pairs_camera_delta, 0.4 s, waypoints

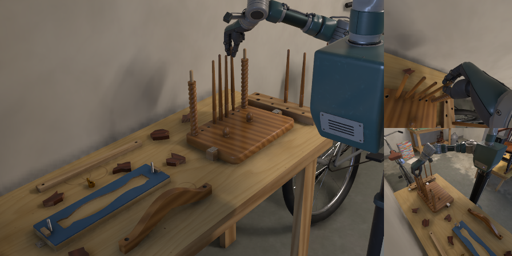R 146 -272 1561, 0 84 54, -48 -48 73, 0, tips 15 40 125, 24 56 126, 7 55 125, -10 41 58, -21 39 54. Base. Camera 1558, -5 -89 -46

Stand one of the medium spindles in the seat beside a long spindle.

position x=+0 y=+2 z=+1 grip=-1 thumb thumb_x=+1 thumb_y=+8 thumb_z=-3 index index_x=-1 index_y=-4 index_z=-2 middle middle_x=+0 middle_y=-3 middle_z=-2 ring ring_x=+0 ring_y=+0 ring_z=+0 little little_x=+1 little_y=+0 little_z=+0 | base forward=+0 left=+0 turn_left=+0.0
